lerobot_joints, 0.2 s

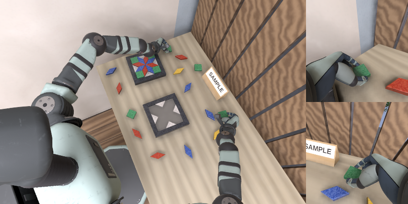R joints 97 26 49 76 8 15 -4, 679 -98 48, 21 62 -76, 95 -32 0, 23, tips 12 14 104, 12 61 105, 5 37 53, -8 34 48. L joints 91 41 50 63 20 24 13, 699 400 16, 59 -28 -76, -44 -90 0, 23, tips 13 -14 104, 13 -61 105, 5 -37 54, -9 -34 48. Torso joints 761. Base. Camera 234 -135 906, 21 31 -93, 83 -56 0
{"right_j1.pos": 96.7, "right_j2.pos": 26.1, "right_j3.pos": 48.7, "right_j4.pos": 76.4, "right_j5.pos": 8.4, "right_j6.pos": 14.7, "right_j7.pos": -4.3, "right_grip.pos": 28, "right_thumb_x.pos": 12.3, "right_thumb_y.pos": 13.6, "right_thumb_z.pos": 104.2, "right_index_x.pos": 12.5, "right_index_y.pos": 60.6, "right_index_z.pos": 105.1, "right_middle_x.pos": 5.3, "right_middle_y.pos": 37.5, "right_middle_z.pos": 53.4, "right_ring_x.pos": -8.4, "right_ring_y.pos": 34.4, "right_ring_z.pos": 48.1, "left_j1.pos": 90.7, "left_j2.pos": 41.5, "left_j3.pos": 50.0, "left_j4.pos": 63.1, "left_j5.pos": 19.8, "left_j6.pos": 24.3, "left_j7.pos": 13.2, "left_grip.pos": 28, "left_thumb_x.pos": 13.0, "left_thumb_y.pos": -13.7, "left_thumb_z.pos": 104.3, "left_index_x.pos": 12.5, "left_index_y.pos": -60.7, "left_index_z.pos": 105.3, "left_middle_x.pos": 5.3, "left_middle_y.pos": -37.3, "left_middle_z.pos": 53.6, "left_ring_x.pos": -8.5, "left_ring_y.pos": -34.2, "left_ring_z.pos": 48.2, "t1.pos": 760.6, "forward.pos": 0.0, "left.pos": 0.0, "turn_left.pos": 0.0}

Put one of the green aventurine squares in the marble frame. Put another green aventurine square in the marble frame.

{"right_j1.pos": 100.6, "right_j2.pos": 29.2, "right_j3.pos": 50.6, "right_j4.pos": 90.4, "right_j5.pos": 12.4, "right_j6.pos": 22.3, "right_j7.pos": -3.7, "right_grip.pos": 10, "right_thumb_x.pos": 13.0, "right_thumb_y.pos": 25.4, "right_thumb_z.pos": 102.5, "right_index_x.pos": 13.9, "right_index_y.pos": 49.8, "right_index_z.pos": 102.9, "right_middle_x.pos": 5.3, "right_middle_y.pos": 37.4, "right_middle_z.pos": 53.4, "right_ring_x.pos": -8.4, "right_ring_y.pos": 34.8, "right_ring_z.pos": 47.2, "left_j1.pos": 90.6, "left_j2.pos": 41.3, "left_j3.pos": 50.0, "left_j4.pos": 62.9, "left_j5.pos": 19.8, "left_j6.pos": 24.2, "left_j7.pos": 13.2, "left_grip.pos": 9, "left_thumb_x.pos": 13.8, "left_thumb_y.pos": -25.9, "left_thumb_z.pos": 102.5, "left_index_x.pos": 13.8, "left_index_y.pos": -50.3, "left_index_z.pos": 103.2, "left_middle_x.pos": 5.3, "left_middle_y.pos": -37.7, "left_middle_z.pos": 52.8, "left_ring_x.pos": -8.5, "left_ring_y.pos": -34.1, "left_ring_z.pos": 48.2, "t1.pos": 761.0, "forward.pos": 0.1, "left.pos": 0.0, "turn_left.pos": 0.0}
